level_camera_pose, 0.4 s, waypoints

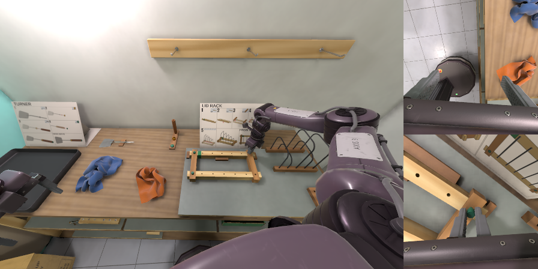R 295 640 506, 0 100 0, 77 0 63, 14. L -435 393 106, 0 100 0, 17 0 99, 110. Base. Camera 720, 0 70 71, 100 0 0
R574660377500600500577500563014 L391598276500600500517500599110 B500500500

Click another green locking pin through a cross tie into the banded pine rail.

R574665376500600500577500564000
